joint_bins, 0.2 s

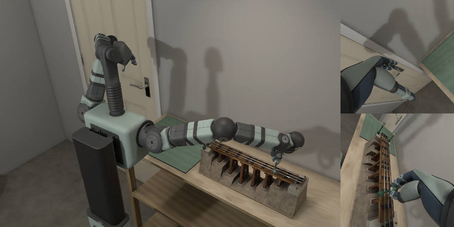R joints 163 61 -37 60 -21 -73 -88, 378 -610 1110, 1 0 -100, 69 72 1, 8, tips 13 28 104, 20 48 105, 6 48 105, -9 36 47. L joints 161 -14 -54 100 -58 -28 6, 482 325 1310, 0 0 -100, -100 0 0, 81, tips 13 10 103, 18 -89 104, 3 -89 105, -11 -90 102. Torso joints 825. Base. Camera -802 -986 2092, 66 54 -52, 60 -80 -6

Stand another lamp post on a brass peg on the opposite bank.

129 127 127 130 128 129 128 0 128 128 128 128 128 128 128 128 128 128 128 128 128 129 128 128 128 128 128 255 128 128 128 128 128 128 128 128 128 128 128 128 128 125 92 128
